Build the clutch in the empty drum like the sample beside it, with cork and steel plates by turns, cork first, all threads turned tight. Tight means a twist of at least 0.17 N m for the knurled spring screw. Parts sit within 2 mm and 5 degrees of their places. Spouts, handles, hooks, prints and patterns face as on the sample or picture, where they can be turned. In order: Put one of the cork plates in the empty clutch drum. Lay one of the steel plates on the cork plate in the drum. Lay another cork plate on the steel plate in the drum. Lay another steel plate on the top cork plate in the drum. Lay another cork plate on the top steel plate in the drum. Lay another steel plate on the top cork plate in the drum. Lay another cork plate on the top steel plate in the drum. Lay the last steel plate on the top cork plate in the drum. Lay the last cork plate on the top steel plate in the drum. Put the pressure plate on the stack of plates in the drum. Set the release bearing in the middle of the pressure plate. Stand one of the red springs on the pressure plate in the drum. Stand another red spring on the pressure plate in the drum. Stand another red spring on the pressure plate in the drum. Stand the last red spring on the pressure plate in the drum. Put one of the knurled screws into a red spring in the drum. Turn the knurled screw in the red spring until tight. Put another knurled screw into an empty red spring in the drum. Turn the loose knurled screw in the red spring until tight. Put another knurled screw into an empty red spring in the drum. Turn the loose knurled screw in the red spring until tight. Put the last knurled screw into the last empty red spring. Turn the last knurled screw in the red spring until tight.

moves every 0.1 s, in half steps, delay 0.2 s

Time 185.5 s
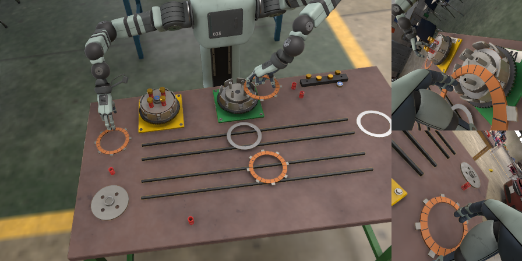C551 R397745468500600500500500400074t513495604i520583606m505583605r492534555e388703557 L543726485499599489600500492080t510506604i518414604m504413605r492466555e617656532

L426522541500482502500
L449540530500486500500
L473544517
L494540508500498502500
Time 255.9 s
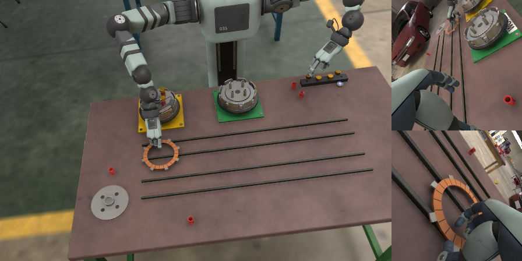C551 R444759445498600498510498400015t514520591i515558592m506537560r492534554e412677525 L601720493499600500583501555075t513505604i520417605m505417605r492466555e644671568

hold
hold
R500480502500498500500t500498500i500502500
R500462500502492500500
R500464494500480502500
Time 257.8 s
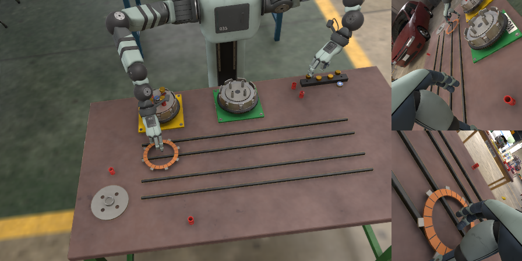C551 R444752443497600498526499404075t515493604i518587605m504574605r492534555e413674526 L601720493499600500583501555075t513505604i520417605m505417605r492466555e644671568

Ri501504499
R500498500498498502500t500501500i501500500m500499500
R502492496498488502500t500504501i500496500m500495500
R502488490500476502500t500505501
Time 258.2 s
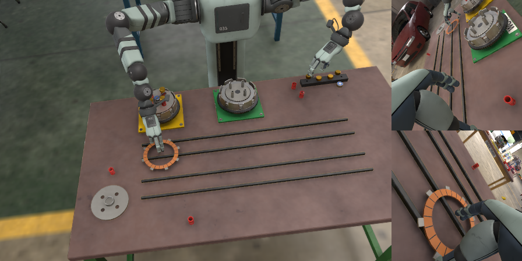C551 R444752443497600498526499404080t513490603i520587605m505589605r492534555e413674526 L601720493499600500583501555075t513505604i520417605m505417605r492466555e644671568

R503490484500470504500m500499500
R503494484498468504500t500508501i500499500m500498500
R505496484498468502500t500501500m500498500
R503496486498468502500
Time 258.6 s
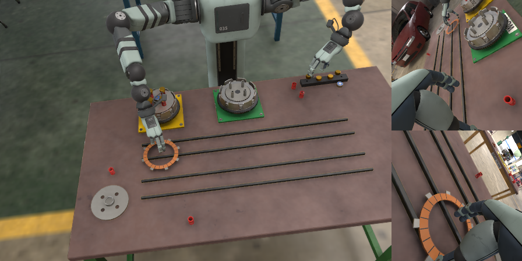C551 R444750440495600497541499409077t513495604i520583605m505585605r492534555e414674525 L601720493499600500583501555075t513505604i520417605m505417605r492466555e644671568

R503498486498468504500m500499500
R503498484498468504500i500501500
R503500484500468504500
R503502484500470504500
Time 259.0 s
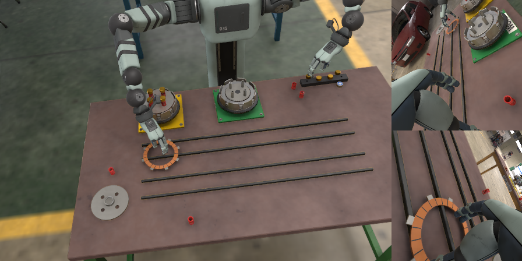C551 R445750437494600494562499421074t513496604i520582605m505583605r492534555e417674521 L601720493499600500583501555075t513505604i520417605m505417605r492466555e644671568

R503504486498470504500
R503504488498472502500
R502504494500482502500
hold
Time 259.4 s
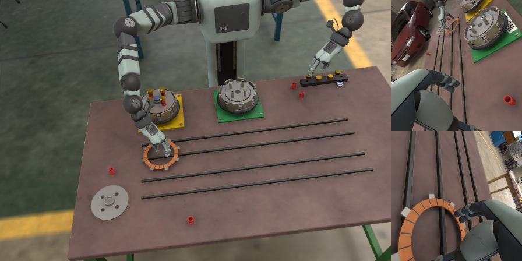C551 R446751433492599491578501438075t513496604i520583605m505583605r492534555e422675516 L601720493499600500583501555075t513505604i520417605m505417605r492466555e644671568

R500498502
hold
R500500502498502498500
R502512504498508498500
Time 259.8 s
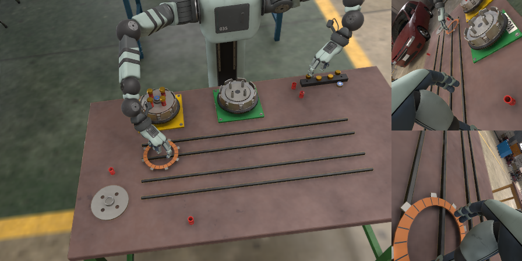C551 R446751432492599491583501445075t513496604i520583605m505583605r492534555e424676514 L601720493499600500583501555075t513505604i520417605m505417605r492466555e644671568

R502524506500514498500
R500528506500512500500
R500524504
R500514502
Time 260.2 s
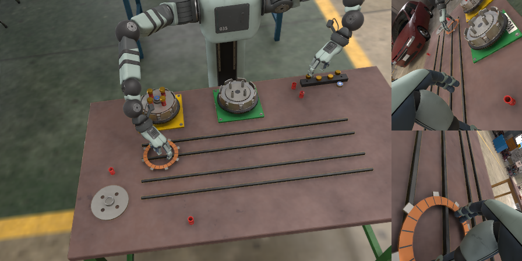C551 R446755432493599491579500439075t513496604i520583605m505583605r492534555e423677514 L601720493499600500583501555075t513505604i520417605m505417605r492466555e644671568

hold
hold
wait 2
Rt498494499i498500500m498507500
Rt498491498i499510497m498510499
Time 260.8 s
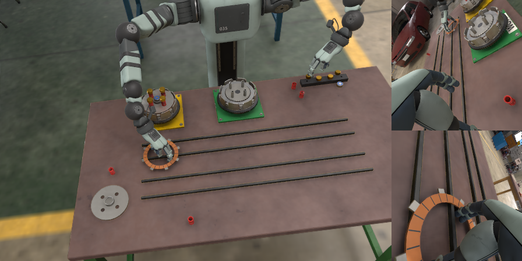C551 R446758432492599491579500438075t513496604i520583605m505583605r492534555e423679514 L601720493499600500583501555075t513505604i520417605m505417605r492466555e644671568

Rm499510498
Rt499489496i500510497m499510498
Rt499487495i501510496m498510498
Rt499485495i501510496m498510498
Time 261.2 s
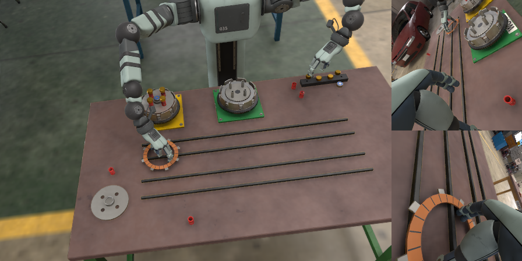C551 R446758432492599491579500438080t511495605i519589604m504588605r492534555e423679514 L601720493499600500583501555075t513505604i520417605m505417605r492466555e644671568

Rt500482494
Rt500481493m498510497
Rt500482494i502510496m498510497
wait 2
R502480504
R504460506
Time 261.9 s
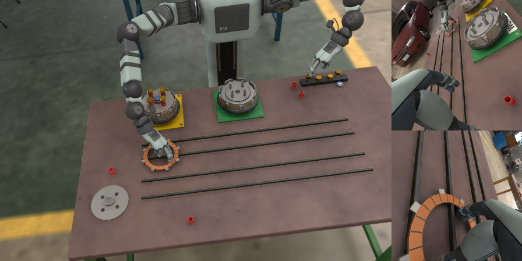C551 R446758432492599491579501438080t510496605i519590604m503589605r492534555e423679514 L601720493499600500583501555075t513505604i520417605m505417605r492466555e644671568

R517444517500496500500e491474516
R535436530500494500500
R554434544500490500500
R568440557500488500500
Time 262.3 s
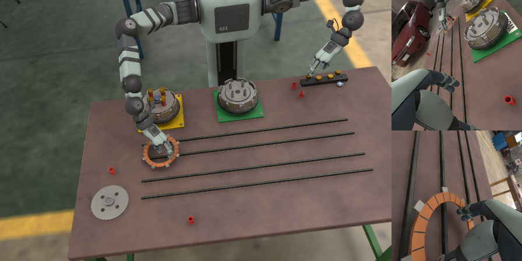C551 R448751433492599491579501439080t510496605i519591604m502590605r492534555e422675516 L601720493499600500583501555075t513505604i520417605m505417605r492466555e644671568

R575450563500486500500
R579458565500484500500
R581466568500486500500
R583468568500486498500
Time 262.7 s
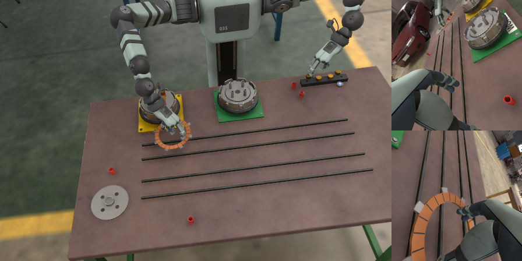C551 R462738445493599489584500446080t510496605i519591604m502590605r492534555e419666523 L601720493499600500583501555075t513505604i520417605m505417605r492466555e644671568

R583472570502484498500
R583476570502484500500
R583478570500484500500e516482497
R583482570500484500500e520484493
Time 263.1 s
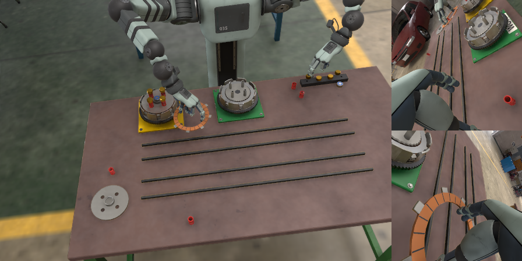C551 R482731461494599489591501458080t510496605i519591604m502590605r492534555e420659527 L601720493499600500583501555075t513505604i520417605m505417605r492466555e644671568

R583484570500484500500
R585486570500484500500
R583492570500486500500
R581498570500486500500
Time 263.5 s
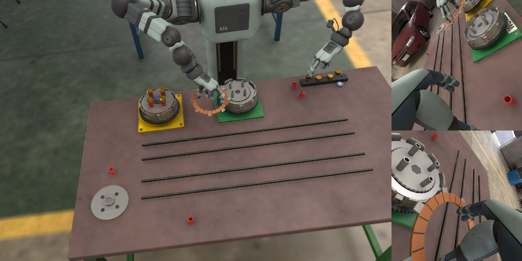C551 R498728474495599488594501467080t510496605i519591604m502590605r492534555e424655526 L601720493499600500583501555075t513505604i520417605m505417605r492466555e644671568

R575502563500486498500
R566508555500486498500
R548516540500490500500
R529520527500494500500
